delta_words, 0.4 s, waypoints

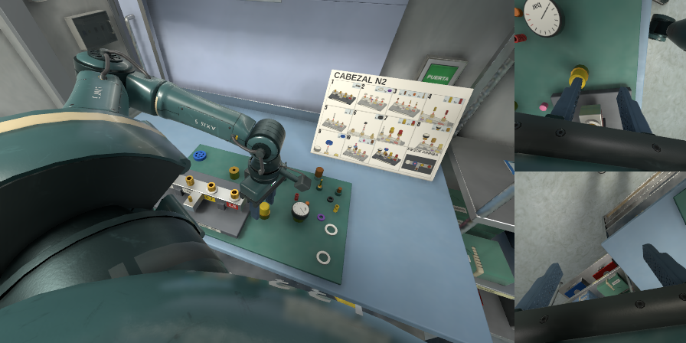R 386 234 -14, 0 100 0, -68 0 73, 110. L 14 455 320, -1 100 0, -63 -1 -77, 49. Base. Head 47 46. Camera 564, 0 72 70, 100 0 0

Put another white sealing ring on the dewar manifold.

R right 0 tipaway 0 L right 140 down 44 near 81 tipaway 0 B500500500
